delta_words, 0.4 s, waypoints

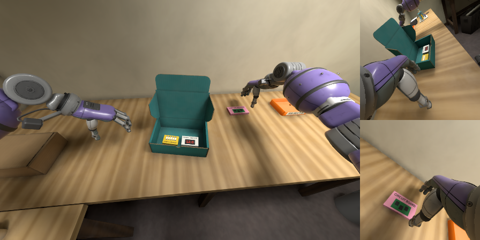R 364 387 526, 0 100 0, -11 0 99, 83, tips 15 -2 125, 21 96 126, 4 96 125, -12 96 122. L -242 346 269, 0 100 0, -92 0 -39, 90, tips 15 6 124, 21 -99 125, 4 -99 125, -12 -100 121. Base. Head 0 46. Camera 475, 0 72 69, 100 0 0

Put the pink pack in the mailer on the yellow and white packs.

R left 27 down 34 near 2 tipaway 0 open 2t500499500i500500500m500501500r500500500 L right 0 open 1t500500500i501499500m500500500r500500500 B500500500 E500500
